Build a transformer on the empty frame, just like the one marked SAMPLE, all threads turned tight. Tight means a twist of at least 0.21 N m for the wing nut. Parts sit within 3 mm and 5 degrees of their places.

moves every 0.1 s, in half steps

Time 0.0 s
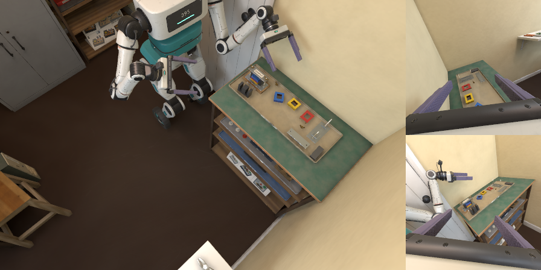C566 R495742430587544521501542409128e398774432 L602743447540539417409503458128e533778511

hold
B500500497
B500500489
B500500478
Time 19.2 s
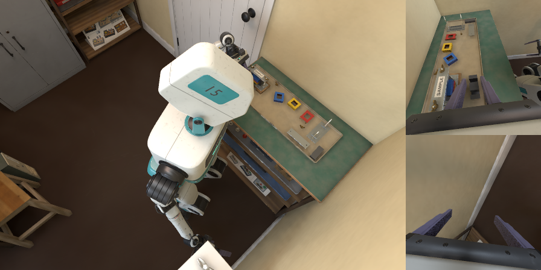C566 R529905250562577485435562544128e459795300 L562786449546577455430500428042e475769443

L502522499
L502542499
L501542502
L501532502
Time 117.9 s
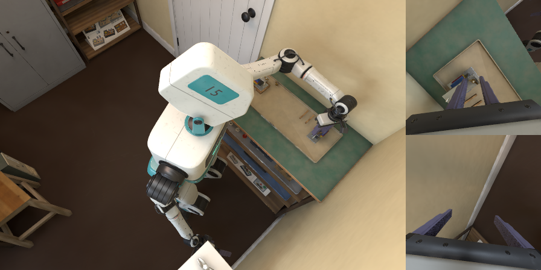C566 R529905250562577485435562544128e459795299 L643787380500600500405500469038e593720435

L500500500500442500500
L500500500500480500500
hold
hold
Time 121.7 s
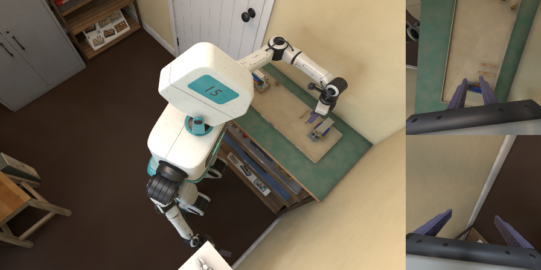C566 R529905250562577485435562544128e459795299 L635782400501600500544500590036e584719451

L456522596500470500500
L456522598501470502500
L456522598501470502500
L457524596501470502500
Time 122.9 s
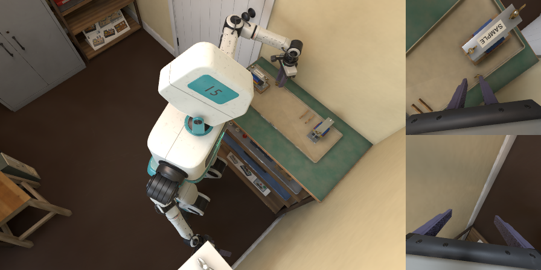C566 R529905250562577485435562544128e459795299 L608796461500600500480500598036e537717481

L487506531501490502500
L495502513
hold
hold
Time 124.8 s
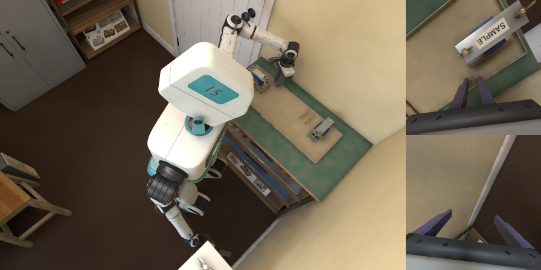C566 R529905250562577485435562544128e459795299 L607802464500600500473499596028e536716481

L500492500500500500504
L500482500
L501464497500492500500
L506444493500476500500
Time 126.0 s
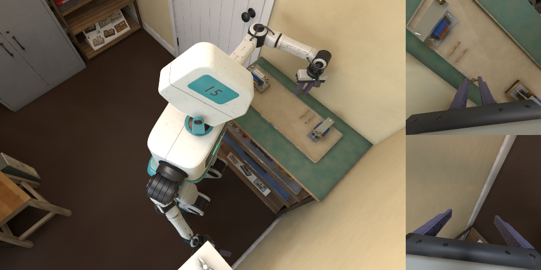C566 R529905250562577485435561544128e459795299 L631785433499600500401500488028e563719470

Re498500501 L567490420499400498500e575500445
L565490421499400498500
L567488420501400497500
L564490419502400499500
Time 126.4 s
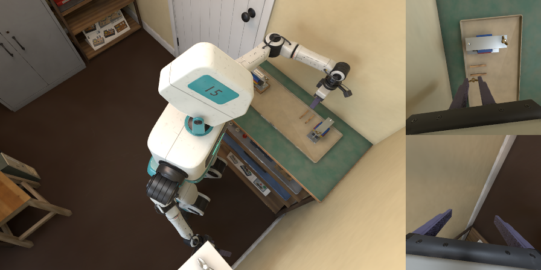C566 R529905250562577485435561544128e459795299 L646782415499600500436500423028e580719456

L563490422499402498500
L560490425499406498500
L552490437501420497500
L539494453501440497500
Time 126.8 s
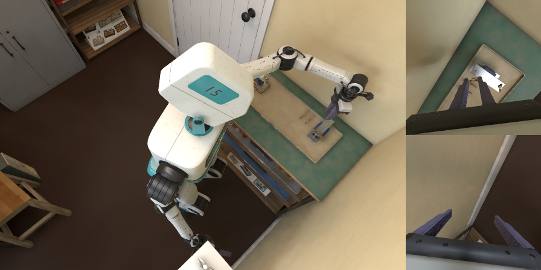C566 R529905250562577485435561544128e459795299 L658780400499600500496500400028e592718438

L523496473499464498500
L509498490499486498500
hold
L500500500500500500500
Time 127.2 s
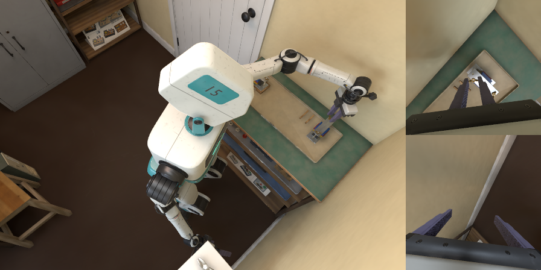C566 R529905250562577485435562544128e459795299 L659780397500600500508500400028e594718433

hold
hold
L505502502
L512504502
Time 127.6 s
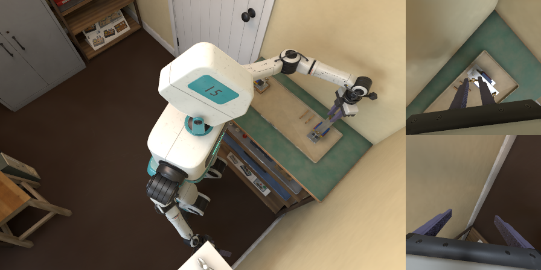C566 R529905250562577485435562544128e459795299 L660780398500600500508500400028e594718433

L515504500
L515504500
L509506501
L503508501
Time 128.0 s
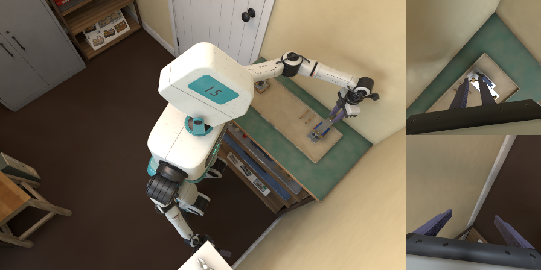C566 R529905250562577485435562544128e459795299 L663781397500600500508500400028e595718429

L501510502
L500510500
L500510500
L500508500
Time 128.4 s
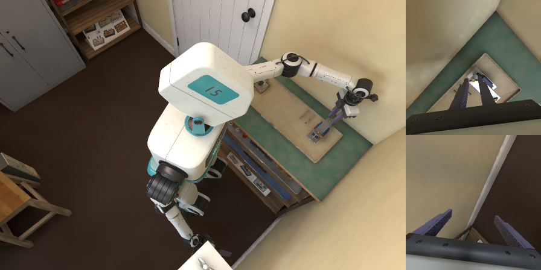C566 R529905250562577485435562544128e459795299 L663783398500600500508500400028e595719429

L500506500
hold
hold
L500506500500548500500
L500506500500598500500
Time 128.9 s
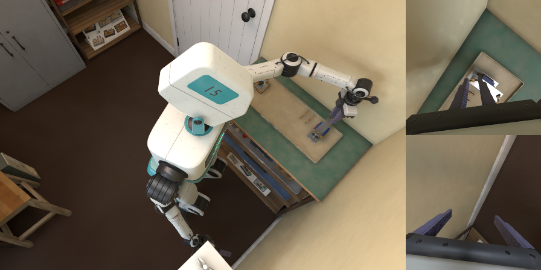C566 R529905250562577485435562544128e459795299 L663783398500600500483500402028e595719430

L500506500500614500500
L500506500501616502500
L500506500501616502500e500494500
L500506500500616500500
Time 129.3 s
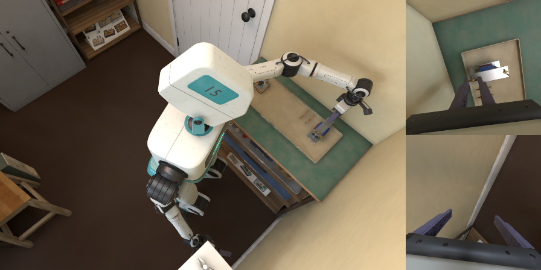C566 R529905250562577485435562544128e459795299 L663783398500600500413500450028e595719429

L500506500500616500500
L500506500500616500500
L500504500500616500500
L500504500500616500500
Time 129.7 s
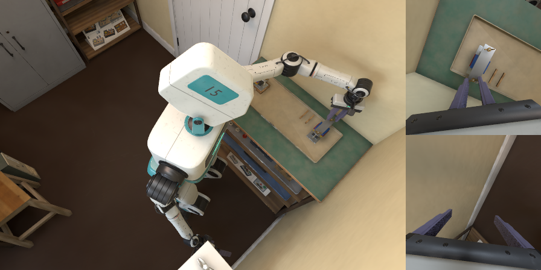C566 R529905250562577485435562544128e459796299 L663783398500600500406500534028e595719430

L500504500500618500500
L500504500500618500500
L500504500500616500500
L500504500500616500500
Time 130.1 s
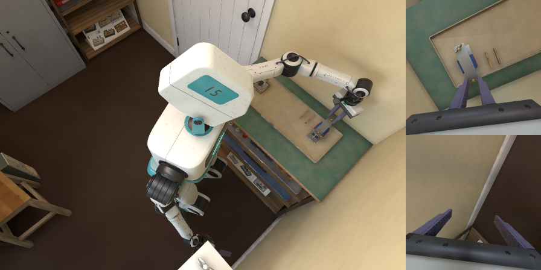C566 R529905250562577485435562544128e459796299 L663783398500600500467500594028e595719430

L500504500500616500500
L500504500500608500500
L500504500500568500500
L500504500500524500500
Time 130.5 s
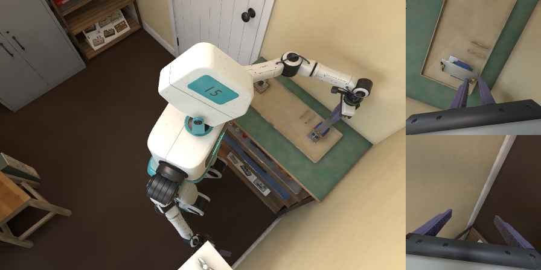C566 R529905250562577485435562544128e459796299 L663783398500600500528500596028e595719429

hold
hold
L500506500500498500510
L500508500500486500500
L500510500500450500500
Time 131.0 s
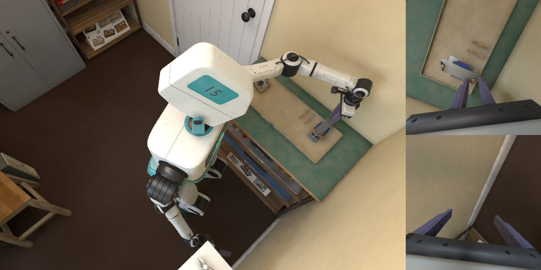C566 R529905250562577485435562544128e459795299 L663783398500600500524500597028e595719430

L500512500500412500500
L500510500500394500500
L500504500500400500500
L500502500500438500500
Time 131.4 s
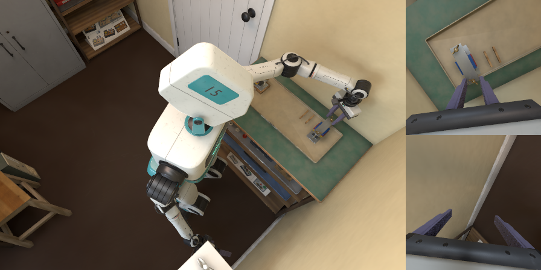C566 R529905250562577485435562544128e459796299 L663786398500600500455500589038e595720430

L500500500500478500500
hold
hold
L500500500500504500462
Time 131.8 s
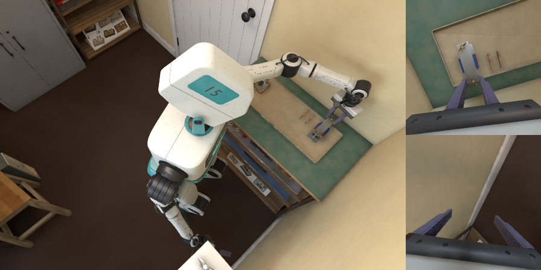C566 R529905250562577485435562544128e459796299 L663786398500600500446500584038e595720430

L500500500500516500500
L500500500500552500500
L500500500500590500500
L500500500500606500500e501492502
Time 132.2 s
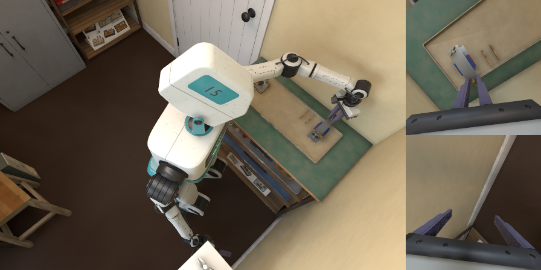C566 R529905250562577485435562544128e459796299 L663786398500600500482500598011e595720430

L500500500500600500500
L500500500500562500500
L500500500500522500500
hold
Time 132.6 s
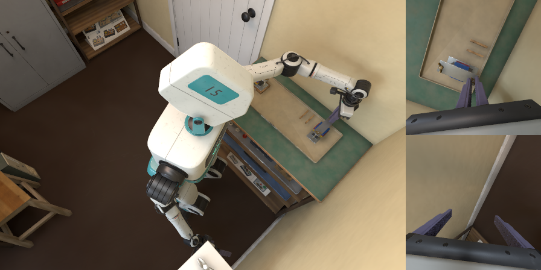C566 R529905250562577485435562544128e459795299 L663786398500600500530500595010e595719430

hold
L500500500500496500527
L500500500500486500500
L500500500500452500500
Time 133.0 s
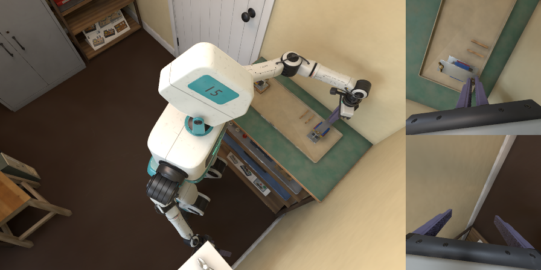C566 R529905250562577485435562544128e459795299 L663786398500600500525500597010e595719430

L500500500500416500500
L500500500500402500500
L500500500500400500500
L500500500500400500500
